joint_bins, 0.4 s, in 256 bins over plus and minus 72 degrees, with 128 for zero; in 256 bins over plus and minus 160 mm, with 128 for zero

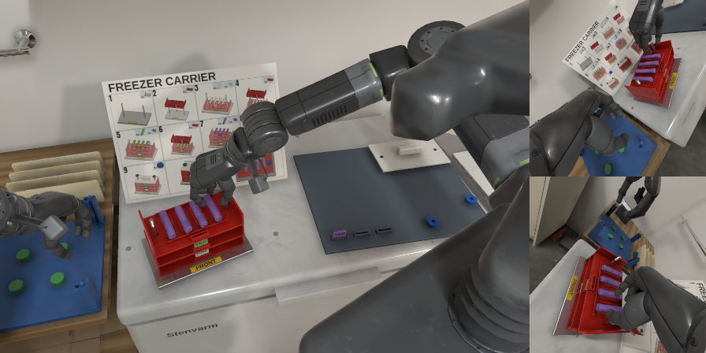R joints 104 21 -116 94 82 -33 15, 509 16 147, 15 -7 -99, 45 89 1, 15, tips 15 25 125, 15 68 125, 6 44 74, -10 40 66, -21 39 60. L joints 99 62 -102 93 107 -50 -22, 514 282 193, 0 -1 -100, -68 73 -1, 31, tips 15 -24 124, 23 -70 125, 6 -70 125, -10 -40 66, -21 -39 60. Torso joints 356. Base. Camera -43 246 782, 61 -39 -69, -54 -84 0

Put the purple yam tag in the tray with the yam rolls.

132 135 127 141 112 120 158 39 128 128 128 128 128 128 128 128 128 128 128 128 128 128 128 128 128 128 128 128 128 128 84 128 128 128 128 128 128 128 128 128 128 128 128 128 128 128 128 128 128 128
